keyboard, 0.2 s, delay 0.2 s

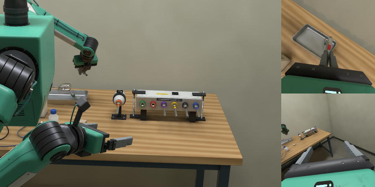R -60 511 1102, 59 24 77, 79 1 -61, 110. L -269 706 2254, -24 78 58, 91 -3 42, 9. Base. Camera 883, 1 34 94, 100 -4 0

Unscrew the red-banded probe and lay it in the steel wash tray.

L> a17 f32 w14 k1 q2 x4
